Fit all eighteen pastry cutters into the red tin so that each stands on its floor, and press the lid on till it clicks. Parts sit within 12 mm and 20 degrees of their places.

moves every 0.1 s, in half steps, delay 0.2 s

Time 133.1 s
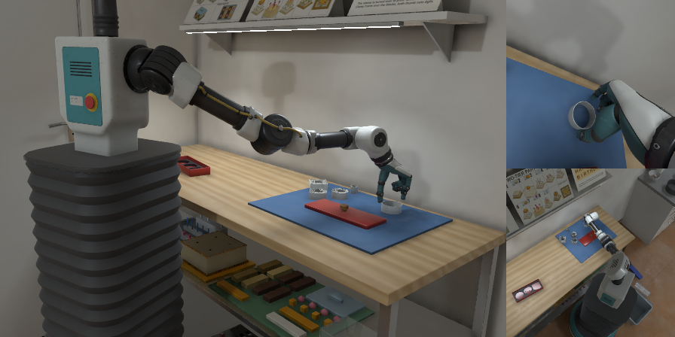C514 R613611604500600500593500536048t515504624i515590626m507543574r490540566l478539560e513556571

R494494499
hold
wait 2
R496504499
R496514499
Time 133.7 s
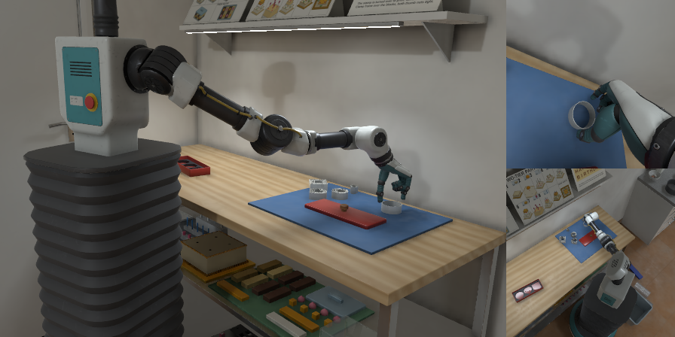C514 R613611604500600500593500536048t515504624i515590626m507543574r490540566l478539560e513556571

R494522501
R494522499t500506500i500496500
R494514499
hold
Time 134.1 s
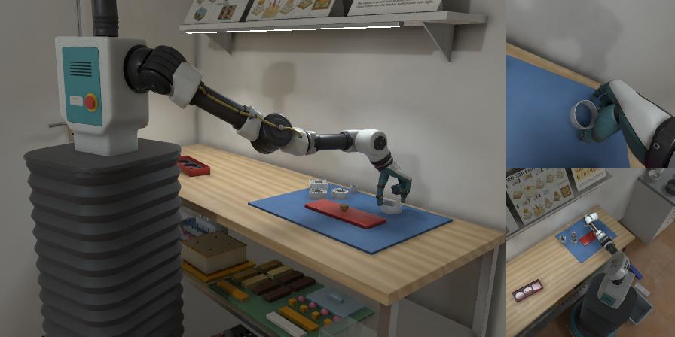C514 R613615604500600500593500536048t515504624i515590626m507543574r490540566l478539560e513555574

Rt500504500i500496500
Ri500496500
Rt500500501i500501500
Rt500504500i500497500l501500499
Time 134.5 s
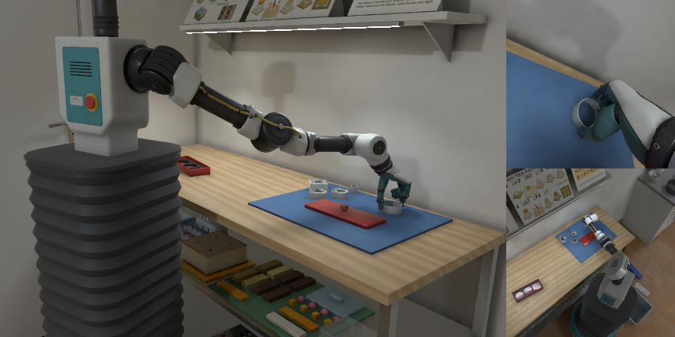C514 R613617604500600500593500536040t515510625i515585626m507543574r490540566l478539560e513555574

Rt500506500i500496500m500500497r500501497l501500497
R496492497i500495500r500500497
R496482497i500494500m500500497
R494468499m500500497r500500497l500500498
R492458499t500505500m500500497l500500498
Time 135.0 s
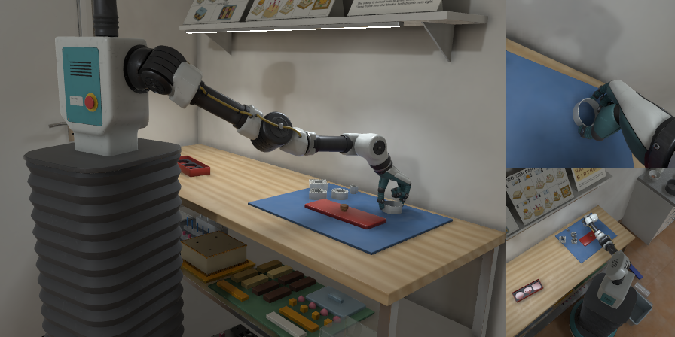C514 R613616604500600500593500536038t515511625i515585626m507543571r490540563l479539557e513555574

R492452501502498500500m500500497l500501498
R474454520502492500500
R450462544500486500500m500501498r500501499l500501499
R419476573500478500500
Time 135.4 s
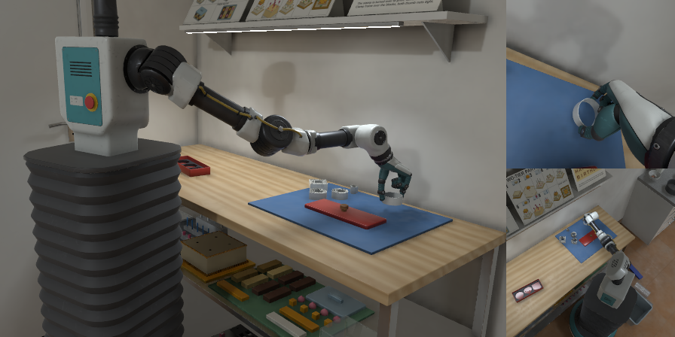C514 R610607607500600500592500540038t515511625i515584626m507543567r490540560l478540555e513558568

R396488596500472500500
R384498608500468502500r500501499l501500499
R389500607500468502500
R410508588500474500500
